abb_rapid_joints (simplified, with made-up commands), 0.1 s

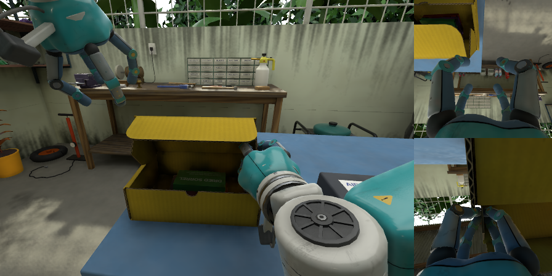R joints 60 30 -95 115 -28 -100 62, 478 -85 120, 100 3 -9, 4 70 71, 3, tips 0 -11 119, 4 0 122, 0 6 122, -10 0 122. L joints 75 53 -56 120 64 -93 29, 481 161 238, 50 -4 -86, -55 75 -36, 64, tips 0 39 123, 38 0 123, 0 -38 123, -39 0 123. Torso joints 465. Base. Head 0 22. Camera 169 0 276, 93 0 -38, 0 -100 0
T_ROB_R: MoveAbsJ [60.2,29.6,-95.3,114.6,-28.2,-100.3,61.7], v10, fine, tool0;
T_ROB_R: g_MoveTo 3.2;
T_ROB_R: Set_thumb [0.0,-10.9,118.7];
T_ROB_R: Set_index [4.2,0.0,122.4];
T_ROB_R: Set_middle [0.0,5.7,122.3];
T_ROB_R: Set_ring [-10.0,0.0,122.0];
T_ROB_L: MoveAbsJ [75.2,52.5,-56.2,120.4,63.8,-92.9,29.5], v10, fine, tool0;
T_ROB_L: g_MoveTo 64.0;
T_ROB_L: Set_thumb [0.0,38.9,122.8];
T_ROB_L: Set_index [38.2,0.0,123.3];
T_ROB_L: Set_middle [0.0,-38.5,123.0];
T_ROB_L: Set_ring [-38.8,0.0,123.3];
Set_torso [464.9];
Set_base [0.0,0.0,0.0];
Set_head [0.0,22.1];

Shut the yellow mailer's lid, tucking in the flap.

T_ROB_R: MoveAbsJ [60.3,29.7,-95.5,114.4,-27.5,-100.0,61.2], v30, fine, tool0;
T_ROB_R: g_MoveTo 0.0;
T_ROB_R: Set_thumb [-1.0,-5.9,115.7];
T_ROB_R: Set_index [-33.8,2.0,79.9];
T_ROB_R: Set_middle [0.0,-29.7,86.6];
T_ROB_R: Set_ring [27.0,4.0,84.0];
T_ROB_L: MoveAbsJ [80.6,41.2,-57.2,105.3,74.6,-98.7,27.8], v800, fine, tool0;
T_ROB_L: g_MoveTo 64.2;
T_ROB_L: Set_thumb [0.0,39.5,122.7];
T_ROB_L: Set_index [37.7,0.0,122.9];
T_ROB_L: Set_middle [0.0,-38.5,122.9];
T_ROB_L: Set_ring [-39.4,0.0,123.1];
